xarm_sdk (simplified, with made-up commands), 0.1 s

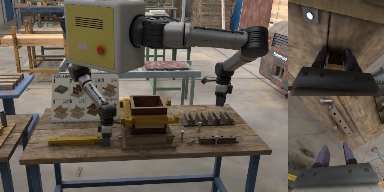R 449 -366 257, 1 1 -100, 98 21 1, 40. L 113 120 15, -4 4 -100, -74 -67 0, 49. Camera -930 -883 826, 76 55 -36, 59 -81 2
right.set_servo_cartesian([449.4, -365.9, 257.0, 179.3, -0.2, 102.1])
right.set_gripper_position(360)
left.set_servo_cartesian([113.1, 120.3, 14.9, -179.8, 3.2, -48.0])
left.set_gripper_position(439)

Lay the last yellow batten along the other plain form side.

right.set_servo_cartesian([449.6, -365.9, 257.1, 179.3, -0.2, 102.1])
left.set_servo_cartesian([113.6, 121.0, 15.0, -179.8, 3.2, -48.0])
left.set_gripper_position(78)
